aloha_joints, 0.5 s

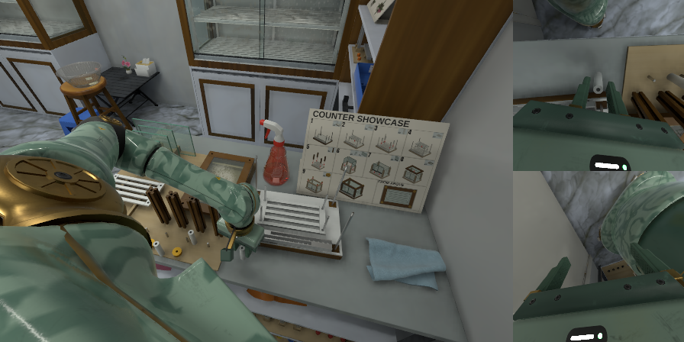R joints -38 9 -10 75 10 -39 5, -9 -254 641, 1 0 -100, -32 95 -1, 110. L joints 44 66 -86 121 75 -81 100, 277 294 914, -1 0 -100, -25 97 0, 30. Torso joints 478. Base. Camera 86 56 1518, 51 49 -71, 69 -72 0
[0.776, 1.150, -1.497, 2.120, 1.302, -1.409, 1.744, 0.27, -0.665, 0.153, -0.176, 1.308, 0.168, -0.675, 0.084, 1.00, 0.478, 0.000, 0.000, 0.000]

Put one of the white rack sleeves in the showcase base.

[0.806, 1.177, -1.485, 2.174, 1.346, -1.459, 1.772, 0.09, -0.665, 0.154, -0.176, 1.308, 0.168, -0.675, 0.084, 1.00, 0.478, 0.000, 0.000, 0.000]
